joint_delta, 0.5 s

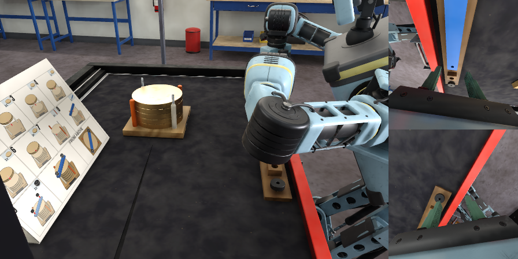R joints 130 35 -77 125 111 -102 -52, 360 -121 118, 0 -2 -100, -58 -82 2, 56. L joints 133 53 -89 139 105 -64 1, 341 102 82, 4 -46 -89, 100 9 0, 57. Torso joints 390. Base. Camera 246 999 528, 31 -81 -50, -94 -35 -1

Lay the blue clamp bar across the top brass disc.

R500501500502500500501500 L501499500500500500501500 B504493596
